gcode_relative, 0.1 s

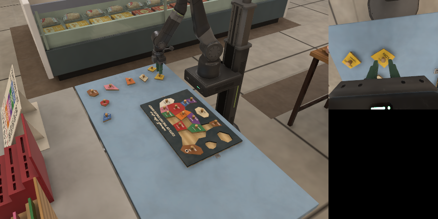R 346 -147 53, 0 0 -100, 2 100 0, 28. Base. Camera 1014 1163 945, -36 -68 -64, -88 48 -1

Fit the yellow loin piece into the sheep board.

G91 G1 X-0.3 Y-0.3 Z-4.6
